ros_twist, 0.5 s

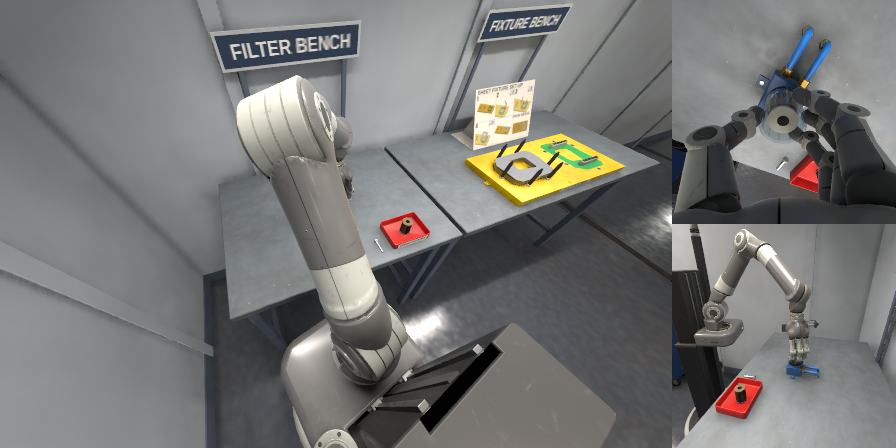R 514 -229 951, 1 0 -100, 25 -97 0, 50, tips 0 -39 175, 30 19 178, 0 35 178, -30 18 178. Camera 2 114 1569, 53 -35 -77, -56 -83 0

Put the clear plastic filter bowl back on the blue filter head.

twist: {linear: {x: -0.004, y: 0.000, z: -0.001}, angular: {x: 0.00, y: 0.01, z: -2.21}}
gripper: {position: 0.035}
thumb: {thumb_x: 0.000, thumb_y: 0.000, thumb_z: 0.000}
index: {index_x: 0.000, index_y: 0.000, index_z: 0.000}
middle: {middle_x: 0.000, middle_y: 0.000, middle_z: 0.000}
ring: {ring_x: 0.000, ring_y: 0.000, ring_z: 0.000}
